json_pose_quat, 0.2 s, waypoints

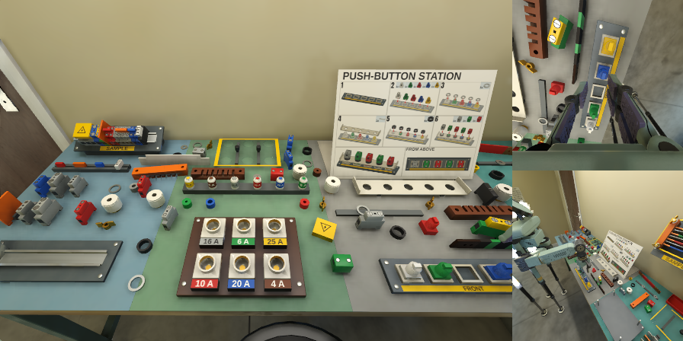R 599 -335 108, 0 0 -100, -84 -55 -1, 33. Base. Camera 232 31 484, 67 27 -69, 38 -93 0
{"arm": {"position": [0.599, -0.335, 0.108], "rotation": [0.003, -0.880, 0.476, 0.000], "gripper": 0.033}, "base": [0.000, 0.000, 0.000]}

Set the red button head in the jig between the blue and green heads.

{"arm": {"position": [0.619, -0.308, 0.121], "rotation": [0.003, -0.955, 0.295, 0.000]}}
